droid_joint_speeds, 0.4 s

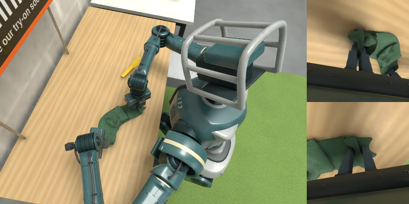R joints 85 11 -87 115 86 -93 135, 306 31 166, 0 1 -100, -51 -86 -1, 22. L joints 102 84 -99 132 99 -76 71, 339 273 201, 11 -27 -96, 40 -87 29, 6. Torso joints 254. Base. Camera 105 405 1002, 15 -46 -88, -88 -47 9

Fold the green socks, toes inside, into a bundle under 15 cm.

[0.00, -0.05, 0.00, -0.08, 0.00, 0.00, -0.03, 0.92, 0.00, 0.00, 0.00, 0.00, 0.00, 0.00, 0.00, 0.95, 0.000, 0.000, 0.000, 0.000]
